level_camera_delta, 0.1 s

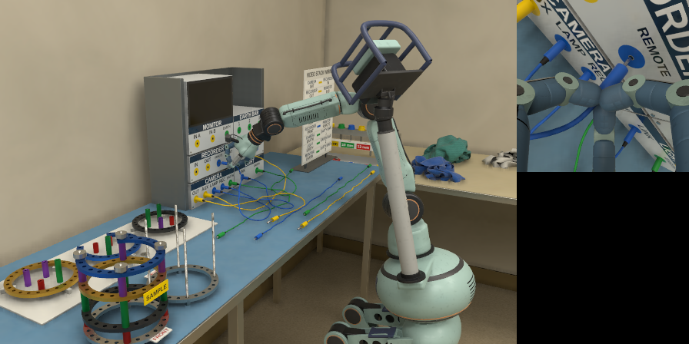R -109 470 1726, -62 70 36, 19 -31 93, 1, tips 0 -10 133, 5 3 130, -8 6 133. Base. Camera 606, 0 28 96, 100 0 0

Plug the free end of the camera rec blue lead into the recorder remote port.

R497504505500500500499t500508494i493496495m511492491 B500500500
